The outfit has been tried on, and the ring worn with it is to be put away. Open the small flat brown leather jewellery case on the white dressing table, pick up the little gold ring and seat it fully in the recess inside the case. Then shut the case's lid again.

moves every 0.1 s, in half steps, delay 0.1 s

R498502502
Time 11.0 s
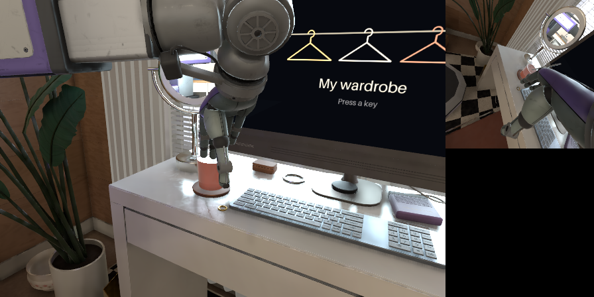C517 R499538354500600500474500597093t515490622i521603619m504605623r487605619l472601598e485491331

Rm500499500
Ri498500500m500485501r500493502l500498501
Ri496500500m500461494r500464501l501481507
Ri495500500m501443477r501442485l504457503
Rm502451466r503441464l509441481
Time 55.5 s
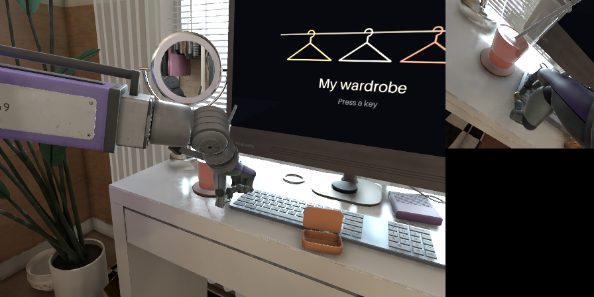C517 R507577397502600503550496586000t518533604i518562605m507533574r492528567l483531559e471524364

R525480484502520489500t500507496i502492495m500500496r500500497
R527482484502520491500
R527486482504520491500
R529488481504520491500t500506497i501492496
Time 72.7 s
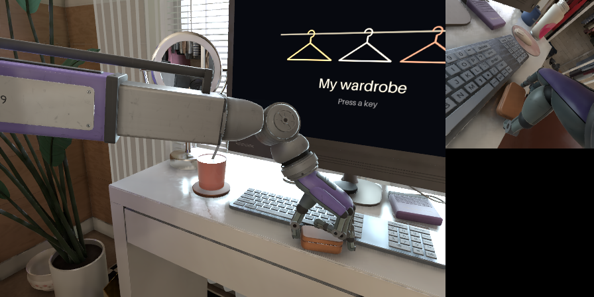C517 R549577364494600493594503465052t515499622i515595621m507536586r492532579l482532570e500524369

hold
hold
R499500506500496500500
R498502511500492500500
hold
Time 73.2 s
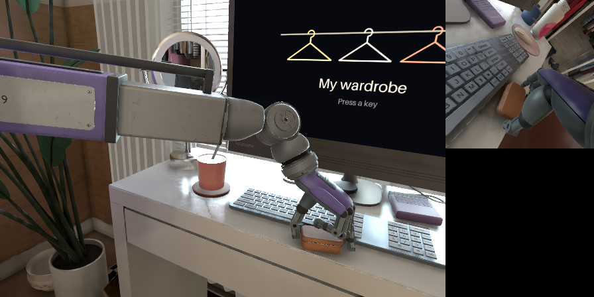C517 R549577364494600493594503466052t515499622i515595621m507536586r492532579l482532570e500524369

R497502505
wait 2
Rt500502500i500497501
Rt500504500i500495501
Rt500504500i500495500
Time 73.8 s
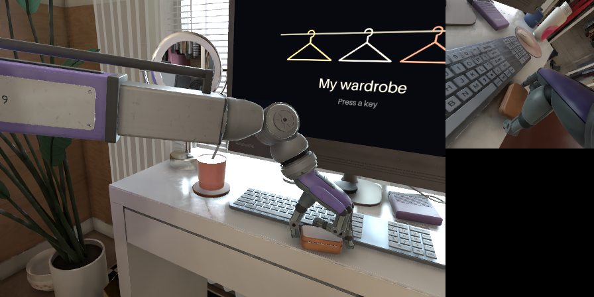C517 R549578365494600493595504468050t515500622i515594621m507536586r492532579l482532570e500524369

Rt500504499i500496497
Rt500503498i500495493
Rt500504496i500495492
Rt500504500i500497502
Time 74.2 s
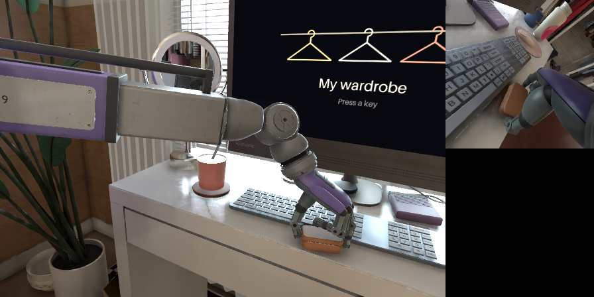C517 R549578365494600493595504468043t515504621i515588617m507536586r492532579l482532570e500524369

Rt500506502i501493505m500499497r500499496l500500498
Rt500511503i501488505m500498496l501499496
Rt500511501m500498496r500499496
Rt500513500i500488497m500498496r500499496l502499496
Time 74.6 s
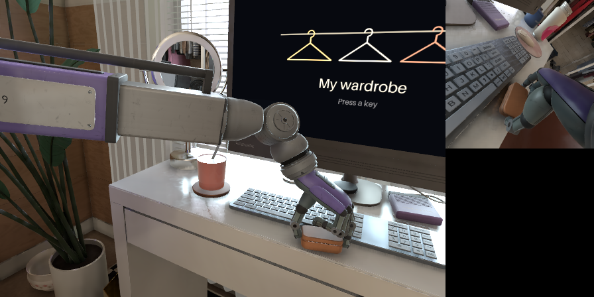C517 R549578365494600493595504468041t515504622i515587621m507535583r492531576l483532567e500524369

Rm500498496r500499496l501500496
Rm500499496r500499496l501500496
Ri501489499m500499496r500499496l501499496
Rm500499496r500499496l501500496
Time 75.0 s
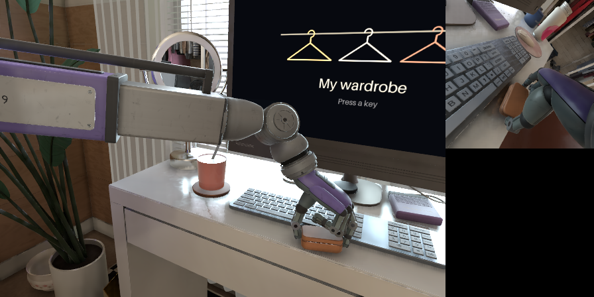C517 R549578365494600493595504468040t515505622i515587618m507533578r492530571l483531562e500524369

R498498502m500499496r500499496l500500497
R491486506500500502500m500499496r500499496l500500498
R478474511499500504500m500500496r500500496l500500498
R450472523500500508500
